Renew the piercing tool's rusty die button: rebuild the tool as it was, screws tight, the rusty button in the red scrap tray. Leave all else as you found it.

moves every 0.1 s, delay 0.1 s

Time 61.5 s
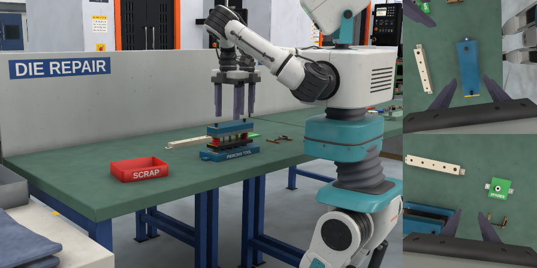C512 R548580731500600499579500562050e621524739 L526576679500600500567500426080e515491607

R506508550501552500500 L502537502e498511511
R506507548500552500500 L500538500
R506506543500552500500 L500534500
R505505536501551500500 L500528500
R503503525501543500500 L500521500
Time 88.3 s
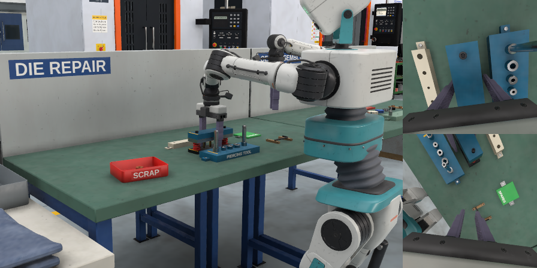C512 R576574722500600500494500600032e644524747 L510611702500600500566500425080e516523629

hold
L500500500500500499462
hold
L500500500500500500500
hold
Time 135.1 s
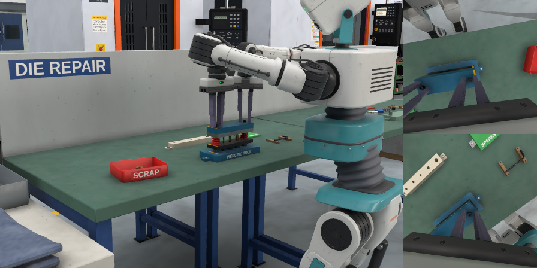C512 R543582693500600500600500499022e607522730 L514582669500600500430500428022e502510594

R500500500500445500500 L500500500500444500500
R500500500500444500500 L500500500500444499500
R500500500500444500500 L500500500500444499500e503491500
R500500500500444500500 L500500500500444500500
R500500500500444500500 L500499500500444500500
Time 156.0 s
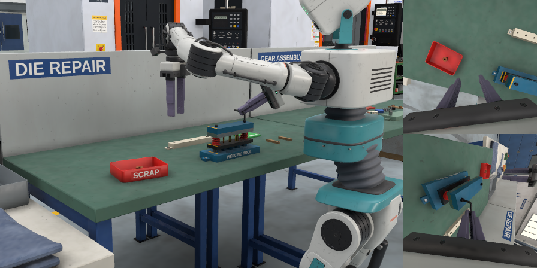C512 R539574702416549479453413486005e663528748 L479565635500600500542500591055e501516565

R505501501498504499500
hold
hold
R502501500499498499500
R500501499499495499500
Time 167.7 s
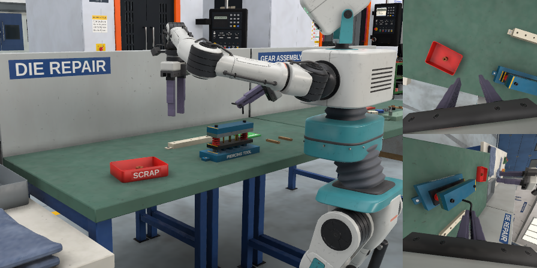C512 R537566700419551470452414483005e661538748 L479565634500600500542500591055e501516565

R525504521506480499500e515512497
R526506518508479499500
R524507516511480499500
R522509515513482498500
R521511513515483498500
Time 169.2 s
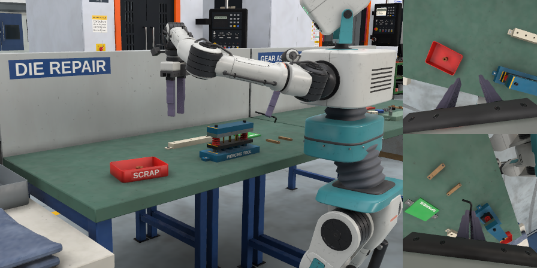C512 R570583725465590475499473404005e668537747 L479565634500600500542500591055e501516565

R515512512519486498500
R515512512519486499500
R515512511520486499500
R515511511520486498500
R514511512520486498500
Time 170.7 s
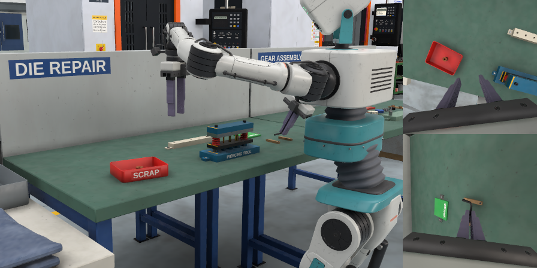C512 R589603740467587537556550434005e680539744 L479565635500600500542500591055e501516565

hold
hold
R500503500
R500508500
R500511500
R500511500
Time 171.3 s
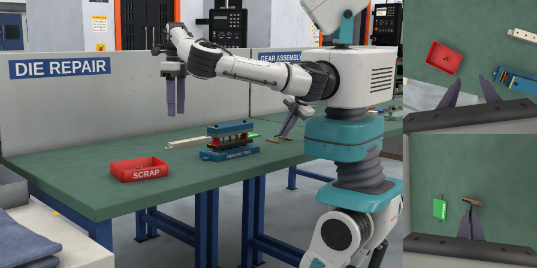C512 R589605740467587537557550434005e680540744 L479565634500600500542500591055e501516565

R500509500
R500506500
R500504500
R501503500500500499510
hold
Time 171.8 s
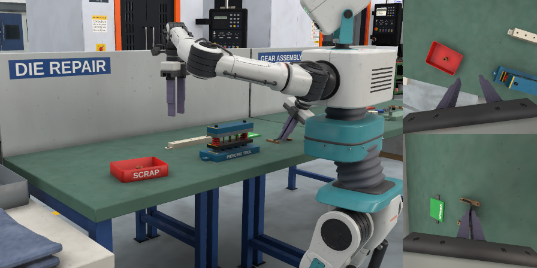C512 R589609740466586537556551434005e680541744 L479565634500600500542500591055e501516565

hold
hold
R500501500
hold
hold
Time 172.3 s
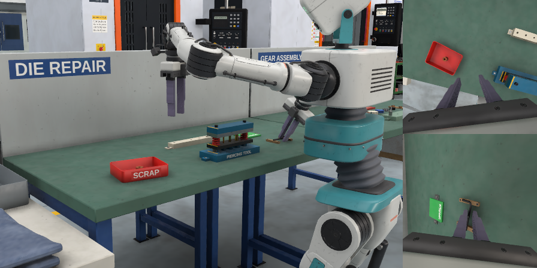C512 R589609740467587538556550434015e680541744 L479565634500600500542500591055e501516565

R502496498
R504489496
R505481495498500498500
R504474496496500496540
R502466498492500493500
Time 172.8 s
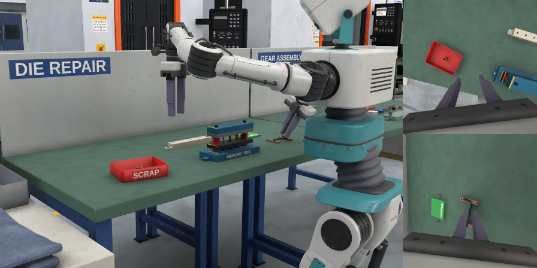C512 R591603738469588536558547433015e680539744 L479565634500600500542500591055e501516565

R500459500489500490500
R499457500488500489500
R499460499488500489500
R500470499491500492500
R500481499494500495500
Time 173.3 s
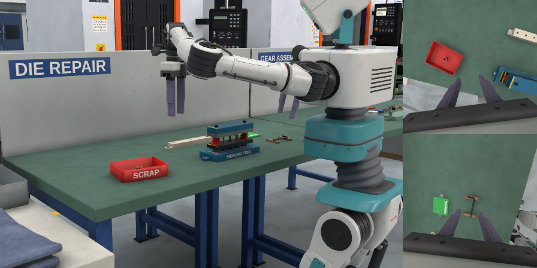C512 R591581738485598516564522426055e672531746 L479565634500600500542500591055e501516565

R500491500
R500498500
hold
hold
hold
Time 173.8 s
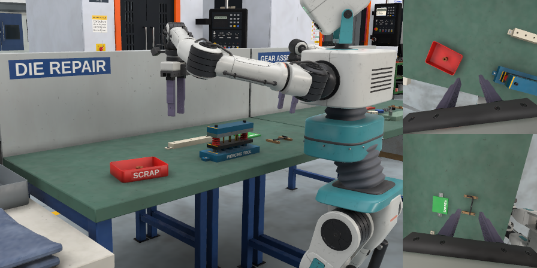C512 R591578738488598513564517426055e669529747 L479565634500600500542500591055e501516565

hold
hold
hold
hold
hold
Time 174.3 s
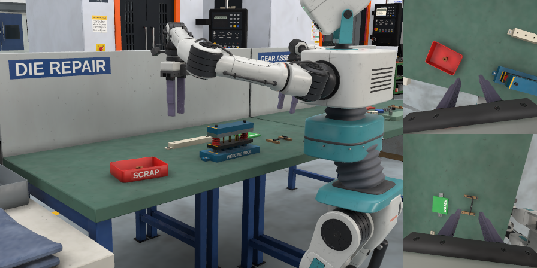C512 R591578738488598513564517426055e669529747 L479565634500600500542500591055e501516565

hold
hold
hold
hold
hold
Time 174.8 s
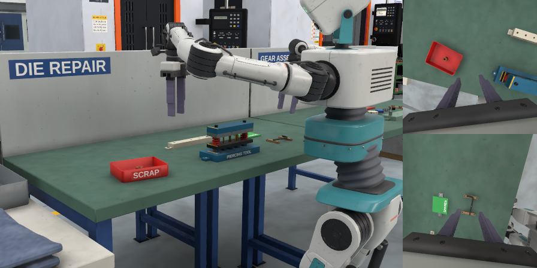C512 R591578738488598513564517426055e669529747 L479565634500600500542500591055e501516565

done
